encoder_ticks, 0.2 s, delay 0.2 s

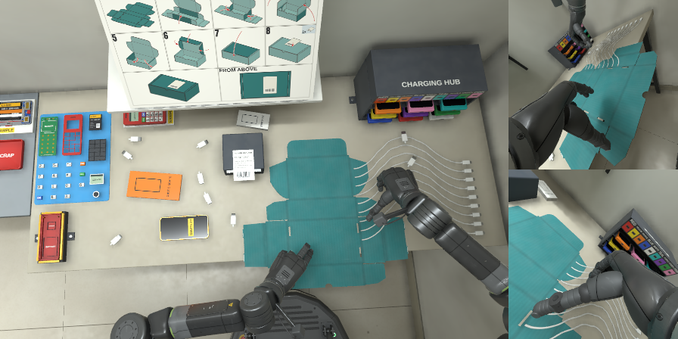R joints 85 51 -82 96 60 -61 42, 585 -241 924, 2 0 -100, 99 14 2, 52, tips 80 -27 95, 21 44 119, 6 36 100, -10 35 102, -22 45 105. L joints 58 39 -69 132 36 -67 45, 386 15 892, 11 -16 -98, -73 65 -19, 96, tips 15 12 123, 24 -106 124, 6 -106 125, -10 -40 66, -21 -39 60. Torso joints 266. Base. Camera 421 124 1984, 22 -1 -98, -6 -100 0
3013,2630,1112,3136,2730,1349,2528,52,80,-27,95,21,44,119,6,36,100,-10,35,102,-22,45,105,2705,2497,1260,3545,2457,1280,2563,96,15,12,123,24,-106,124,6,-106,125,-10,-40,66,-21,-39,60,266,0,0,2048

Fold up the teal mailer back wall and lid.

2989,2453,1125,2913,2607,1452,2553,47,95,-23,82,20,40,116,6,36,100,-10,33,97,-21,43,102,2647,2462,1206,3517,2363,1446,2466,96,15,12,123,23,-106,124,6,-106,126,-10,-40,66,-21,-39,60,266,0,0,2048
